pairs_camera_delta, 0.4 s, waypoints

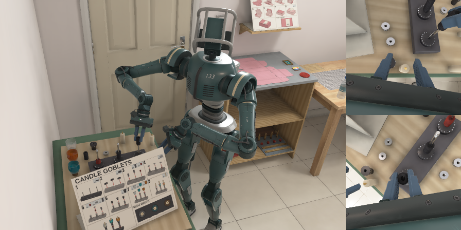R -179 125 1780, -19 98 10, -95 -21 25, 19. L -57 183 1740, -63 68 37, -14 -57 81, 45. Base. Camera 2115, 3 -83 -56

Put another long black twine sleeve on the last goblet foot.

R: position x=-1 y=+24 z=+16 grip=-9 | base forward=+0 left=+0 turn_left=+0.0
